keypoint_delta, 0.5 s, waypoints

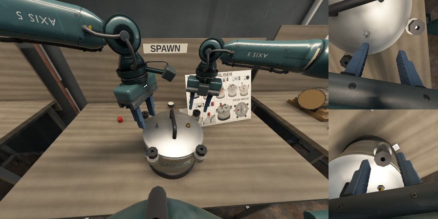R 138 263 361, -1 100 0, 95 0 -30, 46. L -53 222 250, 13 99 -1, -43 4 -90, 48. Base. Camera 475, 0 61 80, 100 0 0

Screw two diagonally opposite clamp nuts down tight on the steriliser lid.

R499493499501499451503499549 L536531427442499516491506492 B500500500
